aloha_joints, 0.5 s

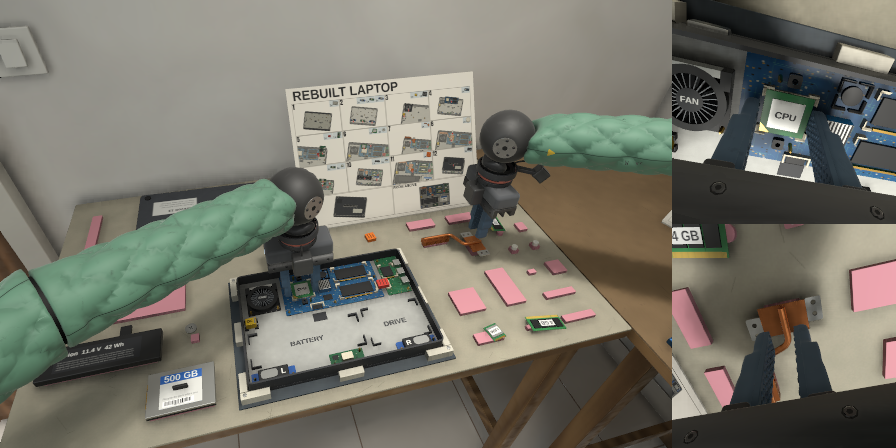R joints 101 41 -104 96 -83 82 -36, 828 -192 62, 0 0 -100, -100 0 0, 18. L joints 96 43 -100 102 93 -83 -122, 792 181 32, 0 0 -100, 0 -100 0, 40. Torso joints 514. Camera 286 254 635, 72 -20 -66, -26 -97 1
[1.677, 0.749, -1.742, 1.775, 1.620, -1.453, -2.127, 0.36, 1.769, 0.717, -1.820, 1.682, -1.440, 1.429, -0.632, 0.16, 0.514]

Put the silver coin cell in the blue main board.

[1.706, 0.814, -1.707, 1.793, 1.646, -1.507, -2.237, 0.35, 1.770, 0.717, -1.820, 1.684, -1.440, 1.430, -0.631, 0.16, 0.514]
